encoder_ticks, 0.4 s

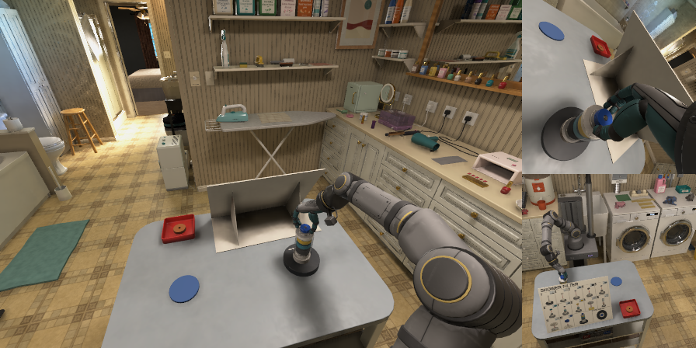R joints 71 39 64 88 -6 51 -56, 526 -113 1020, 0 -2 -100, 77 63 -1, 34, tips 13 16 104, 18 63 106, 3 62 105. Torso joints 542. Base. Camera 27 138 1538, 84 -19 -51, -22 -98 0
2853,2486,2779,3051,1985,2628,1411,34,13,16,104,18,63,106,3,62,105,542,0,0,2048

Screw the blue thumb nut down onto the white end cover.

2636,2733,2792,2643,1875,3109,998,34,13,16,104,18,63,106,3,62,105,542,0,0,2048
